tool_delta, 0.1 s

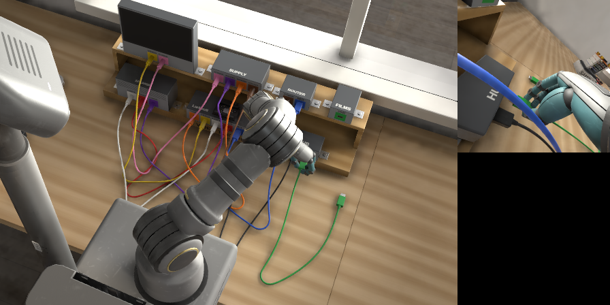R 232 1328 858, 11 99 5, 82 -7 -56, 9, tips 11 28 104, 22 50 106, 4 49 105. Base. Camera 2160, 3 83 56, 100 -4 0

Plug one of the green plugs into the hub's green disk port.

R509497501500500500491t504521492i497488496m500492496 B500500500
